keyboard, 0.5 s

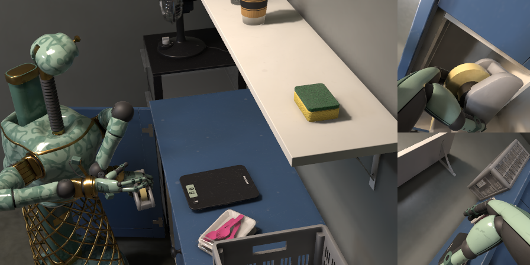R -224 971 1260, 78 -6 63, 63 -1 -78, 81, tips 13 -10 103, 18 89 104, 3 90 105. L -252 1244 1511, 18 94 27, -92 26 -30, 58, tips 13 -2 104, 18 -72 105, 3 -73 105. Camera 1907, -2 55 83, 100 4 0

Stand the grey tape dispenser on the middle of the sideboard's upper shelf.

R> a1 L> d13 f30 w22 q3 x15
